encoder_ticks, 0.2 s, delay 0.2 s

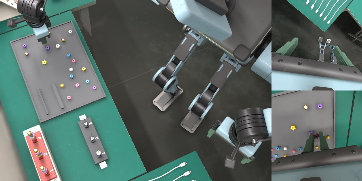R joints 140 78 -116 99 -88 82 -138, 465 -497 853, 0 0 -100, -38 -93 0, 17. L joints 7 132 40 114 128 -82 45, 426 283 1056, 0 0 -100, 0 -100 0, 110. Torso joints 352. Base. Camera 833 216 2099, -32 -22 -92, -64 76 4
3642,2935,728,3176,1052,2982,481,17,2123,3555,2505,3350,3504,1120,2562,110,352,0,0,2048

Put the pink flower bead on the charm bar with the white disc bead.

3665,2797,718,3194,1101,2971,626,14,2124,3555,2505,3350,3504,1120,2562,110,351,0,0,2048
